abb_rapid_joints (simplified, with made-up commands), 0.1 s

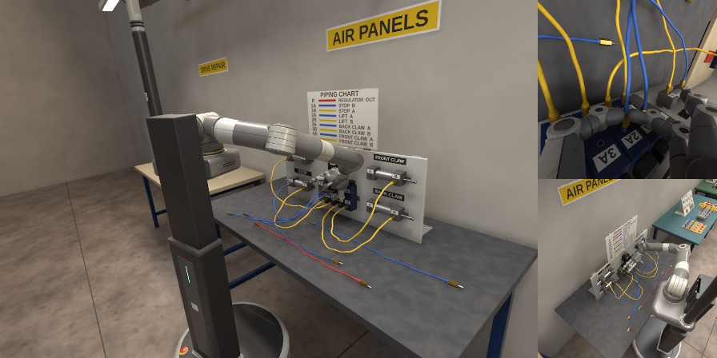R joints 93 93 67 85 -66 71 -126, 508 -312 150, 29 59 -76, 11 76 64, 5, tips 0 -17 159, 30 94 176, 0 11 161, -30 94 176. Torso joints 983. Base. Camera -700 -995 701, 71 63 -31, 64 -77 -10
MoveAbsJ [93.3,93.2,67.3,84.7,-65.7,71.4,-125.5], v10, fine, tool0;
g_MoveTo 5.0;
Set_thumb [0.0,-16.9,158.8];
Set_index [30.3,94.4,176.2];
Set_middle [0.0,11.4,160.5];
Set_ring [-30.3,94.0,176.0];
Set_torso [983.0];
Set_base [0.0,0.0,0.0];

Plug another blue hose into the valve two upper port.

MoveAbsJ [92.6,92.8,67.7,84.0,-65.6,71.6,-125.6], v80, fine, tool0;
g_MoveTo 0.0;
Set_thumb [0.0,0.6,146.9];
Set_index [30.3,95.0,176.1];
Set_middle [0.0,-15.3,140.8];
Set_base [0.1,0.0,0.0];
